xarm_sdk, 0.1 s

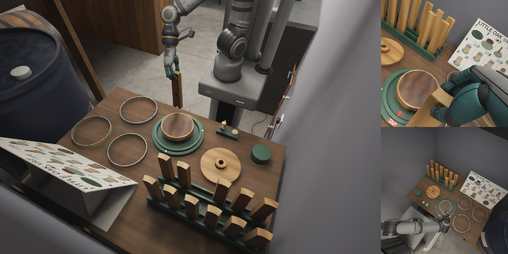R 282 -157 1029, -9 26 -96, 100 0 -9, 13, tips 13 27 104, 19 53 105, 5 52 105. Base. Camera 892 181 1557, -57 -25 -78, -42 91 2
arm.set_servo_cartesian([281.5, -157.4, 1029.2, -174.7, -14.9, 88.5])
arm.set_gripper_position(135)
arm.move_thumb(12.6, 27.3, 103.9)
arm.move_index(19.3, 52.9, 105.0)
arm.move_middle(5.1, 52.4, 104.8)
base.move(0.0, 0.0, 0.0)

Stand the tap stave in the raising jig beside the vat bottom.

arm.set_servo_cartesian([288.5, -114.9, 1021.5, -174.1, -15.1, 88.6])
arm.set_gripper_position(0)
arm.move_thumb(14.9, 48.5, 95.7)
arm.move_index(17.8, 41.7, 101.0)
arm.move_middle(4.5, 41.3, 99.9)
